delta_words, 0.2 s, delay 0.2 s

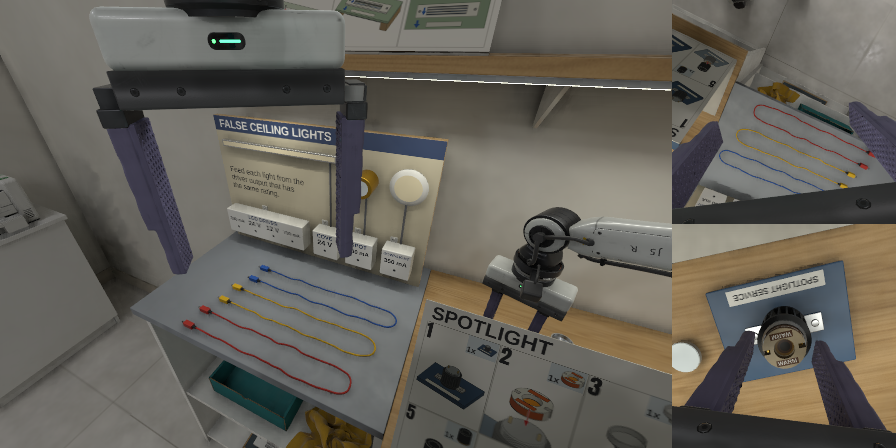R 340 505 384, 0 100 0, -71 0 70, 58. L -62 150 206, 0 100 0, -99 0 -16, 128. Base. Camera 594, 0 52 85, 100 0 0

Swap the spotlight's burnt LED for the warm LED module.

R right 0 tipaway 0 close 26 L right 0 B500500500
